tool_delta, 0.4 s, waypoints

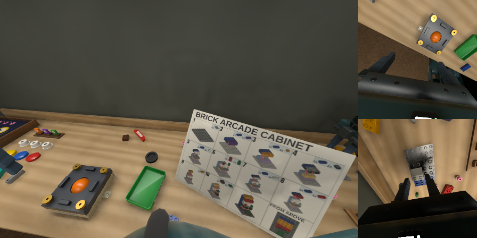R 653 403 327, 0 100 0, -14 0 -99, 39. L -435 254 147, 1 100 1, 99 -1 14, 110. Base. Camera 1356, 0 59 80, 100 0 0

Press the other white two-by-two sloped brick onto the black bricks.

R436487446500500485499 L500500500 B500500500
